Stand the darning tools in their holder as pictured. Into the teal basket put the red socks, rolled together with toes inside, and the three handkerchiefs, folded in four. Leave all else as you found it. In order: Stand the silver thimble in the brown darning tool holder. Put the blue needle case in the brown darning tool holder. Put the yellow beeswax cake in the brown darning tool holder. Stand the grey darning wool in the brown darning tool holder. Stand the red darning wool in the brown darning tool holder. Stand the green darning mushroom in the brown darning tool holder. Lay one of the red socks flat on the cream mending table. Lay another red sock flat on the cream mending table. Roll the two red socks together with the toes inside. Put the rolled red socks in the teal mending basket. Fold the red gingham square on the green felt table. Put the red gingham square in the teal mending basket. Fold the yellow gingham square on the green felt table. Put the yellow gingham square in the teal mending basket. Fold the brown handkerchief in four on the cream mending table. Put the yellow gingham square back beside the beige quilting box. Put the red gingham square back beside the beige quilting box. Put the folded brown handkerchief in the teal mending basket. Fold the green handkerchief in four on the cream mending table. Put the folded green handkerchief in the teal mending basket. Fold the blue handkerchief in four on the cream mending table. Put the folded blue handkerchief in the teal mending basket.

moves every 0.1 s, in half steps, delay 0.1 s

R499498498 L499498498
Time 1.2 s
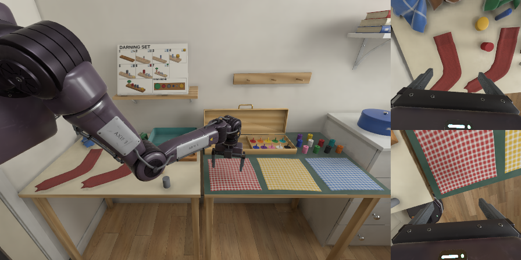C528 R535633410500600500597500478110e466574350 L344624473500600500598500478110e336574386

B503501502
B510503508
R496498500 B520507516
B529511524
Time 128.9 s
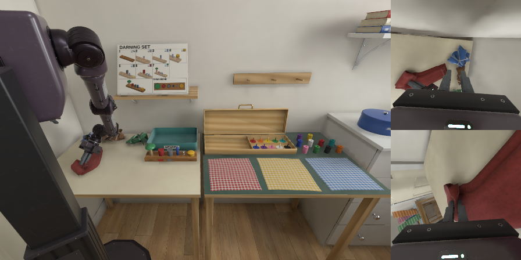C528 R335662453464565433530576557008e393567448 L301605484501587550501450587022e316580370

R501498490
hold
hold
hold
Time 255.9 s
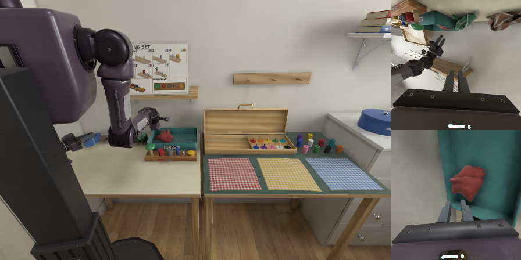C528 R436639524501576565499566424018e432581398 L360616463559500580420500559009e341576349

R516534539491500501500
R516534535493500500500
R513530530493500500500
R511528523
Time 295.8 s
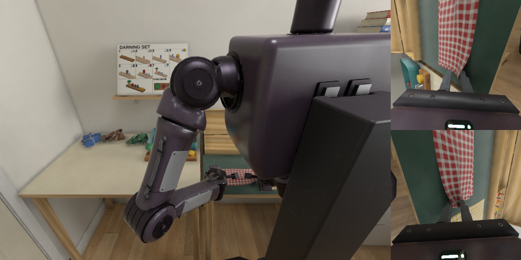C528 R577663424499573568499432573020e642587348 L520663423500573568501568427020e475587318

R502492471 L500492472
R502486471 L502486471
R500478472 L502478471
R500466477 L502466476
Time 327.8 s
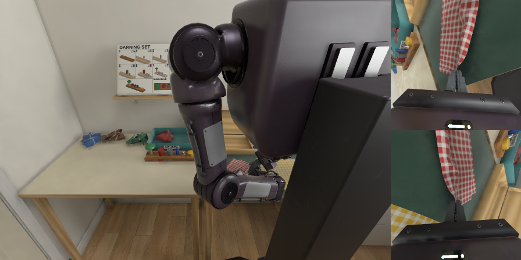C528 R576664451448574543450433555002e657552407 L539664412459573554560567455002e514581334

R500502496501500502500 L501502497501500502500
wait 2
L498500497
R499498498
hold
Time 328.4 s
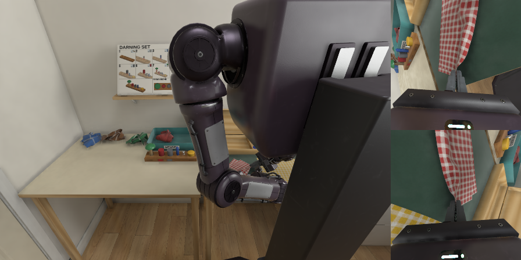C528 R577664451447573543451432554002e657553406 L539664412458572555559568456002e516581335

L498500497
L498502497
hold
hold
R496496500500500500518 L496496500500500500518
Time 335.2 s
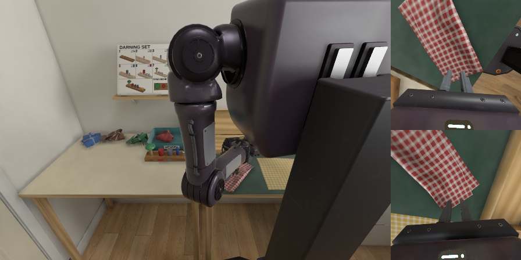C528 R570659456492599511472488595020e625580383 L536658422495599513529514405020e506582337

R487532505487514489500 L488534512483514494500
R494528501493508492500 L494528506491508496500
R497518499 L500518500
R501510497 L501512497
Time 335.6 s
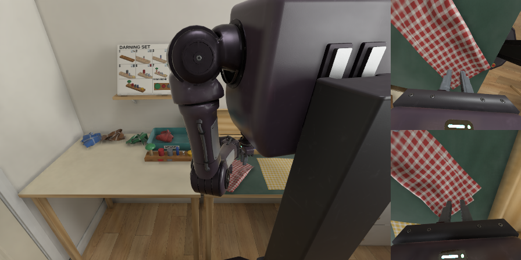C528 R567665457500600500481500598020e615579391 L533665425500600500519500402020e511582343

R500508496 L501508497
R497504499500498500500 L498504497501498502500
R493500504500494500500 L496502498501494502500
R489500504500492500500 L495500496500492500500
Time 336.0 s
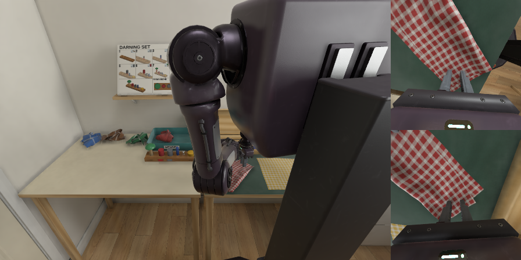C528 R567667457500600500480500598020e615578392 L534667424500600500519500402020e512582343

R483498503500490500500 L496498493500490500500
R483498503500490500500 L496500493500490500500
R483498503501490502500 L496500493500490500500
R487498501501492502500 L498498492500492500500
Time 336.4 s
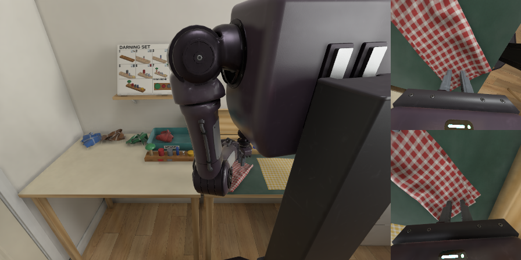C528 R564667458501600500474500596020e613577394 L533667424500600500526500403020e512582342

R491498501500494500500 L498498492500494500500
R496494500 L499494494
R497488499 L499490498
R499482498 L500482500
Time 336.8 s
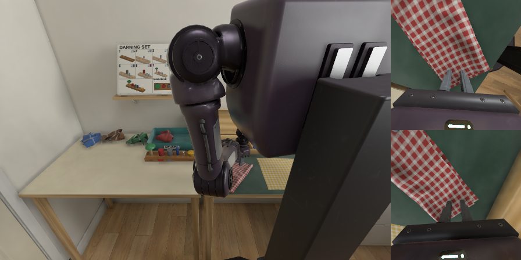C528 R562667459500600500469500595020e612577396 L533667422500600500531500405020e513582341

R501476495500502500540 L498474501502502499540
R511470480500514500540 L493470511501514497540
R518466464499526503540 L488468523501526497540
R521472457499530503540 L485470530502530496540
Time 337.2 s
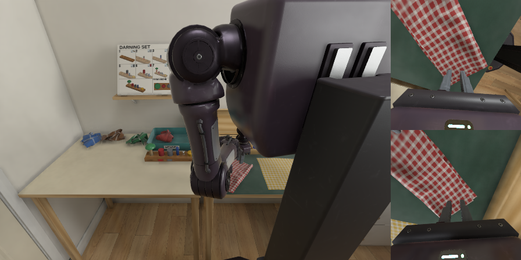C528 R562662458500600500473500596020e613578392 L532662424501600500526500404020e510582341

R518480459500530500535 L488478528500530496540
R510488473500520500500 L495488519501518497528
hold
L499500498500500500500
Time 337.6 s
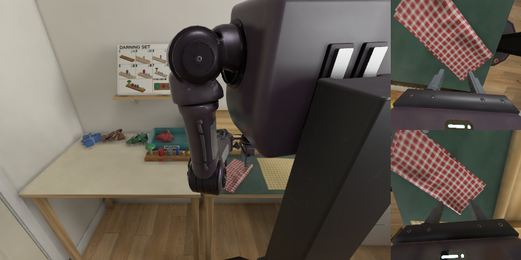C528 R566657450498600500493500600062e616581381 L530657430503600501507500400062e509582344

L499498498
hold
hold
hold
hold
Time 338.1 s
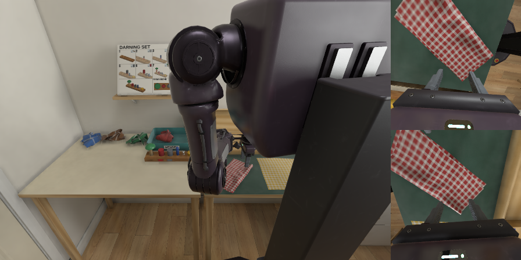C528 R566657450498600500493500600062e615581381 L530657430503600500507500400062e509582344

Le489500502
Le482500501
Le480502502
Le481502504
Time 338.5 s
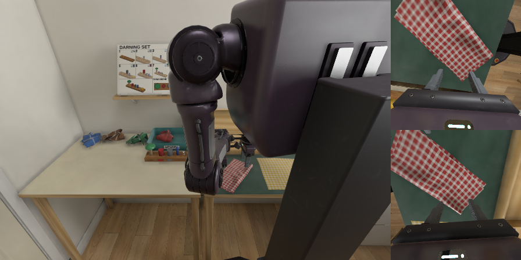C528 R566657450498600500493500600062e615581381 L530657430503600501507500400062e507582344

Le485500506
R501498497500502500500 L500498500499502498500e487500510
R504496484500512500500 L500496512501514497500e493500520
R507492465501524502500 L500492523500526496500e505500527
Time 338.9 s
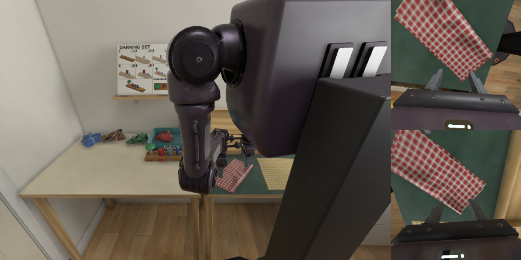C528 R566657450498600500495500600062e615581381 L530657430503600500505500400062e503583345

R504492456499530503500 L503490528500530496500
R502494457499532503500 L506492529500532496500
R497496460501532502500 L507496528500532496500
R494498462501532502500 L514498527499532494500
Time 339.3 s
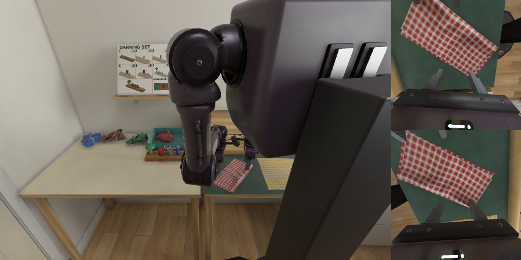C528 R567656441497600500518500598062e617583371 L530656437506600499482500402062e504582351

R490500464501532502500 L517500525499532494500
R488502468501532502500 L518502522500532496500
R486504469501532502500 L520502518500532496500
R484506472501532502500 L521504516498532497500
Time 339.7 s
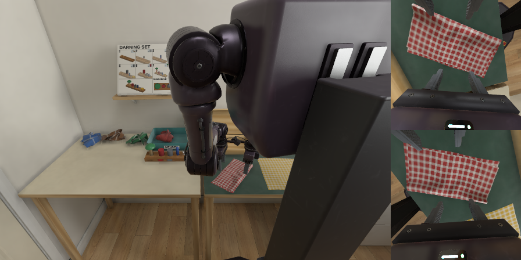C528 R565656434495600502541500591062e620582364 L534656443509599496458500409062e506581360

R482508473501532502500 L524508514498530497500
R482510478502530503500 L525510511498530497500
R489508486501518502500 L515506505498520497500
hold
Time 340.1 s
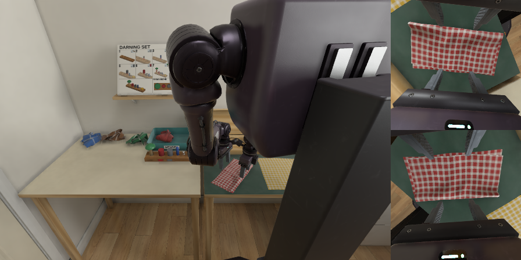C528 R561658429494600504561500579062e622582361 L539658446510599491439500421062e508579368

R499498498
hold
hold
hold
Le488494514
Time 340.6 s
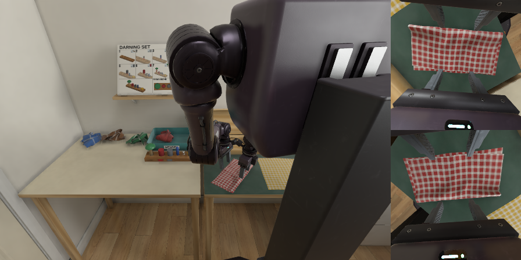C528 R561658429495600504561500579062e622582361 L539658446511599491438500422062e508578369

Le481492523
Le482492525
R498506501 L499500498
R497514502 L500502500498500497500e494492517
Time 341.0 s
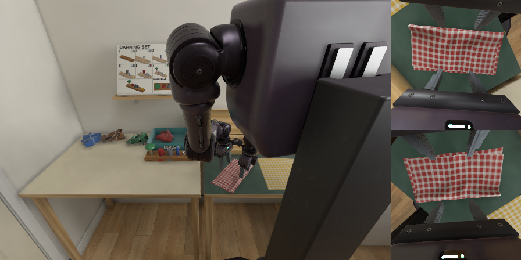C528 R561658429495600504561500579062e622582361 L539658446511599491438500421062e505577372

R498522504 L502506499496500493500e499490522
R497528506500502500500 L500508500493500492500
R495528508 L501510502492500491500
R497522506 L501512502491500489500
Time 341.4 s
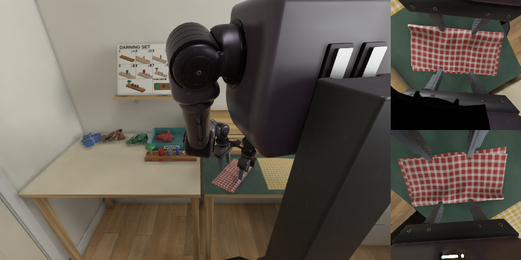C528 R560663430495600504562500579062e621582363 L539660446515598488438500421062e505576376

R499514503 L498512501490500487500
R499508498 L500512500492500486500
R500504496 L502510499493500488500
R504502495 L502508499492500491500
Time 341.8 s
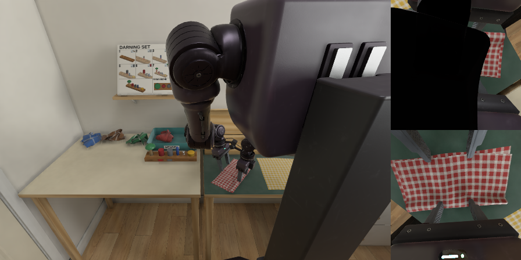C528 R560667431495600504562500579062e620582365 L539663447524595481438500421062e505572382

L500506500494500494500
R504500495 L502504499497500495500
R504500495
hold
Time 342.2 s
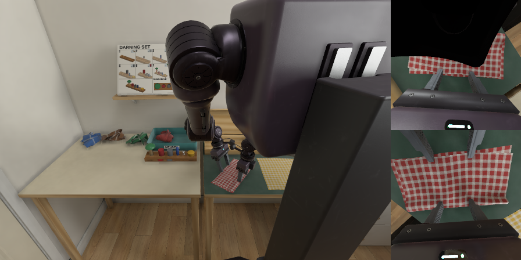C528 R560667431495600504562500579062e620582365 L540665447529593477438500422062e506568388

hold
hold
hold
L499502498
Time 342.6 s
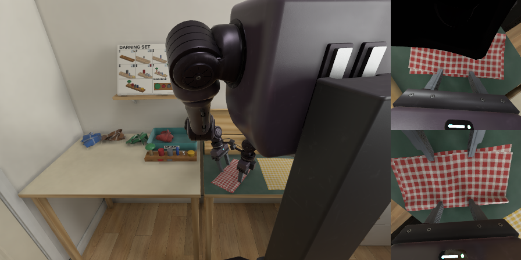C528 R560667431495600504562500579062e620582365 L540665447529593477438500422062e506568388

L499506498
L499506498
L499504498
hold
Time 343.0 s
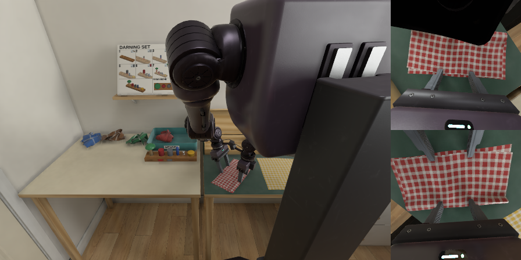C528 R560667431495600504562500579062e620582365 L540666447529593477438500422062e506568389

hold
L502496496
L504496495
L503498494
L501502495
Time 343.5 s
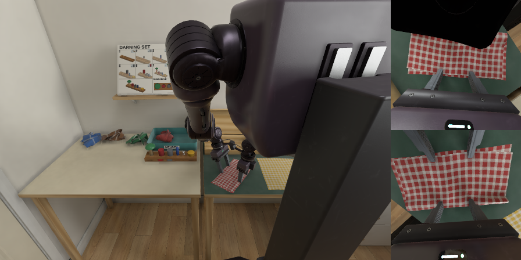C528 R560667431495600504562500579062e620582365 L540666447529593477438500422062e506568389

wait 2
R502500499500500500490 L500502496500500500490
R502500499500500500490 L500502496500500500490
R501500497500500500490 L500502496500500500490
hold
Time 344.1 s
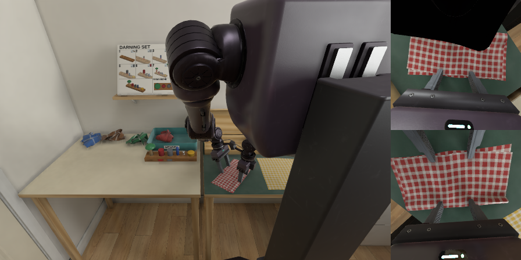C528 R561667431495600504562500579062e620582365 L540666447529593477438500422062e506568389

R499500498500500500490 L500502496500500500490
R500500500500500500490 L500502496500500500490
L500502496500500500496
R499500498
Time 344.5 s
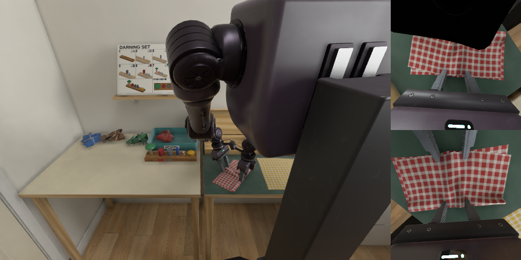C528 R561667431495600504562500579042e620582365 L540666447529593477438500422043e506568389

hold
hold
R499500498500500500490 L500502496500500500490
R499500498500500500490 L500502496500500500490
R499500498500500500490 L499502494498500501490
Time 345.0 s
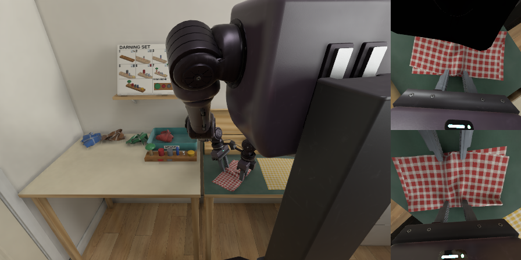C528 R561667431495600504562500579033e620582365 L540666447529593477438501422032e506567390

R499500498501500502490 L499502494498498501490
R499500498501500502490 L497502495500498500490
L497502495500500500490
R501500497500500500490 L499502494500500500493
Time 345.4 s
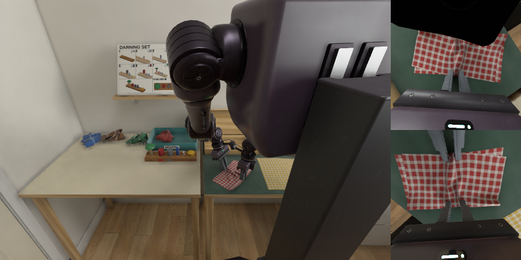C528 R561667431494600504562500579023e621582365 L540666447529593477438500421013e506567390

R501500497499500498490 L500500496500500500494
R501500497499500498490 L500500496500500500495
R502500499500500500493
R502500499500500500493
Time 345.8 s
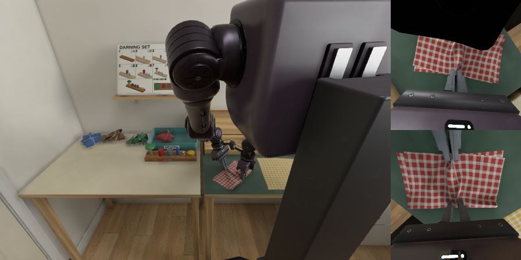C528 R560667431495600504562500579014e620582365 L540666447530593477438500422004e506567390

R502502499502500499493
L499502498
R502502499500500500495
R502502499500500500495
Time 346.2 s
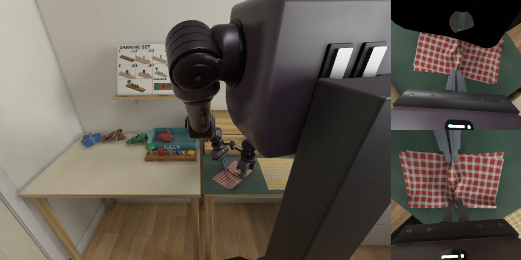C528 R560667431494600505562500579009e621582365 L540666447530593477438500422002e506567390

R503502498500500500495
hold
hold
R503500501 L499496498
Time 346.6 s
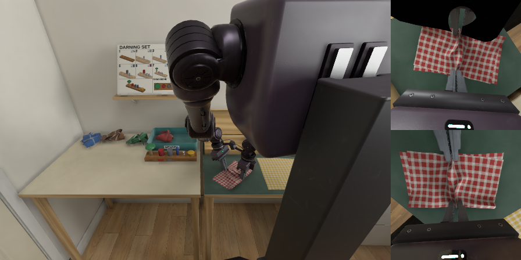C528 R560667431494600504562500579009e620582364 L540666447530593477438500422002e506567390

R503494501 L499490498
R502486499 L499482498
R503480498 L501474497
R502472499 L501468497
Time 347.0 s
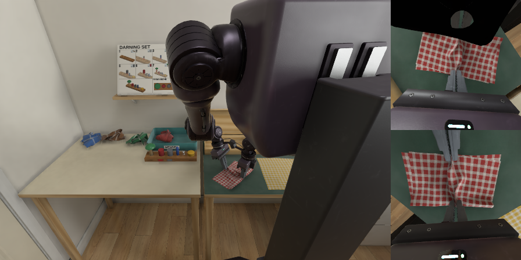C528 R560664431494600504562501579004e621582364 L540664447529593477438500422002e506568388

R501468497 L499466498
R501478497 L499478498
R501492497
L499496498
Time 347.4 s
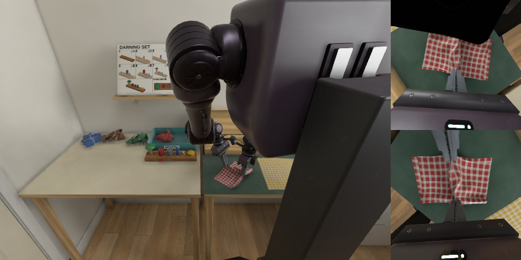C528 R561659431494600504562500579002e621582362 L540659447529593477438500421002e506570385

hold
hold
hold
Le492490514
Le484482528
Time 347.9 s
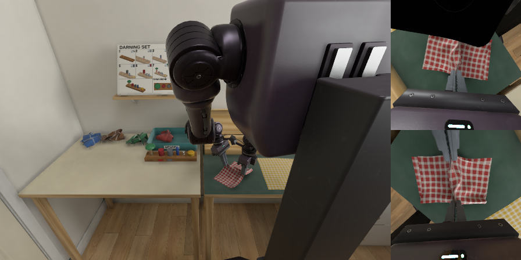C528 R561659431494600504562500579002e621582362 L540659447530593477438500421002e506570385

Le481476535
Le482474536
L499498498e485472534
Le490472534
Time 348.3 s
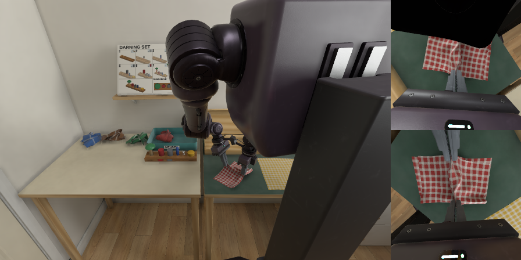C528 R561659431494600504562500579002e621582362 L541659447529593477438500422002e502566391

Le493470532
Le498470532
Le501470530
Le505472527
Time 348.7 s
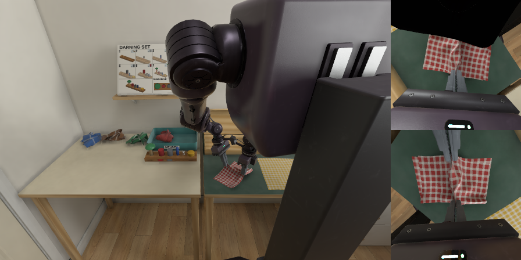C528 R561659431494600504562500579002e621582362 L541659447529593477438500422002e501561397

Le509474523
Le512476521
Le512476521
Le513478518
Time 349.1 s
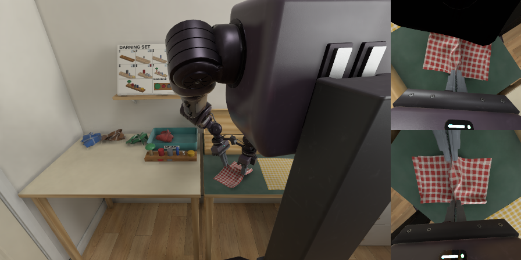C528 R561659431494600504562500579002e621582362 L541659447530593477438500422002e502557401

Le513482513
Le512484512
hold
Le506488506
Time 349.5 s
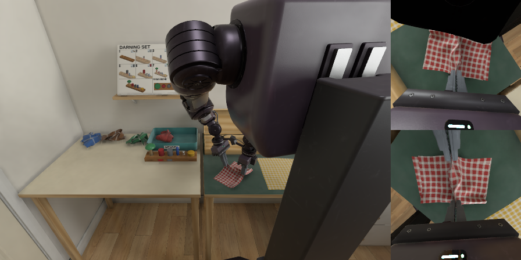C528 R561659431494600504562500579002e621582362 L541659447530593477438500421002e503553404

hold
Le495490508
R501482497 L499482494501500502500
R501456497 L496460493503500505500
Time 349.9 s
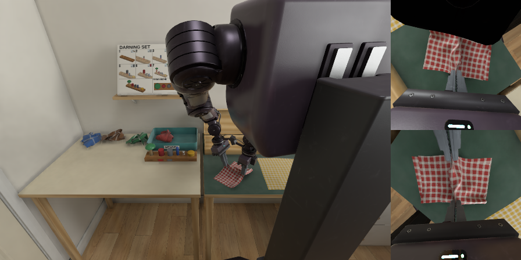C528 R561659431494600504562500579002e621582362 L541659447530593477438500421002e503552405

R498442497 L495444496506498506500
R498442497501498497500 L497440495506498506500
R504444500501492497500 L499440491506492506500
R510444501501484497500 L501442490509484507500
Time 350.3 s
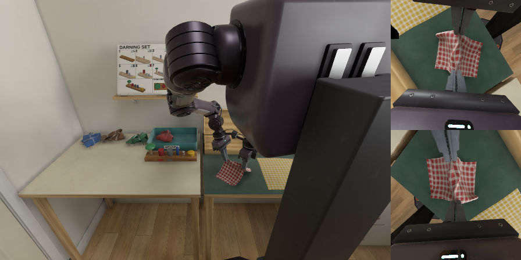C528 R561649431495600505561500579002e620582359 L540649446526595480439500421002e487551404

R511450503503478498500 L501452486509478507500
R512462505505474497500 L500462484508472502500
R515472505505470497500 L500470481507468500500
R515476505505470497500 L502476480507466500500
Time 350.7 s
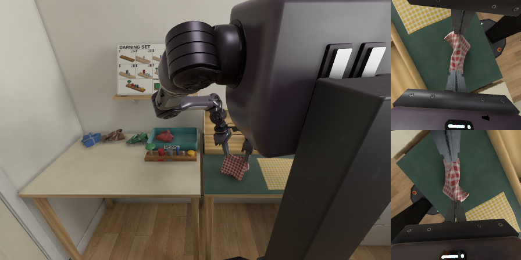C528 R563638432495600507548497588002e619582356 L540638444524597491452504412002e474552399

R513480506507470496500 L502480480507466500500
R511482507507468496500 L504482479506468499500
R511484507506468499500 L505484481506468499500
R511486507506470499500 L505486481507466500500
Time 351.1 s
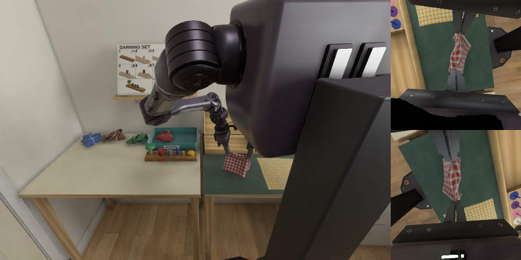C528 R566634434496599510526491596002e620582356 L541634440526597502476508403002e467554392

R511488507506470499500 L506488478507466500500
R510488508507470500500 L507490477506468499500
R509490507507468500500 L508490479506468499500
R509490507506468499500 L509490481507466500500
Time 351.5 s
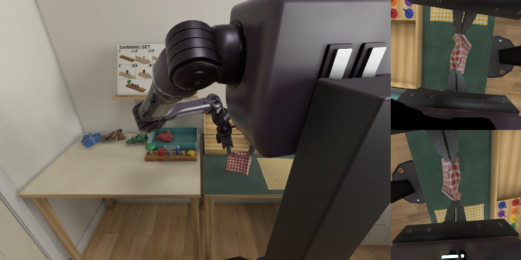C528 R568631436493599514503486599002e620582355 L542631436524596513501513401002e463557386

R507492508505470501500 L509492481505468501500
R507492508505470501500 L511494480505468501500
R506494506507470500500 L511492480506466503500
R504494507507470500500 L511492480506466503500
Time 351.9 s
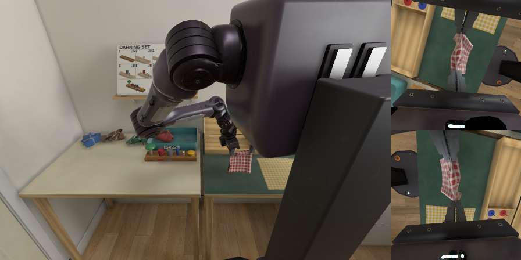C528 R569629438489598516479482596002e617582354 L544629432519595523526518405002e463560382

R504494507506468503500 L513494478506468503500
R503494505506470503500 L514496480506468503500
R501496502504478502500 L510496485505478501500
R503498501 L503498494503490501500
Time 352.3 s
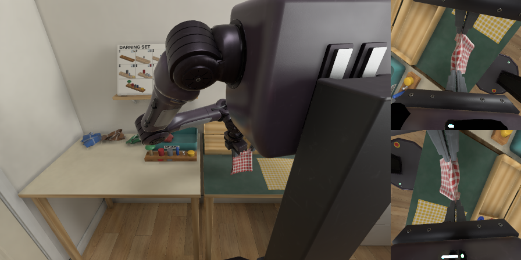C528 R570628439483597518458476588002e615582353 L547628428510594532548523416002e467565379

L499500498500498500500
L499500498
hold
hold
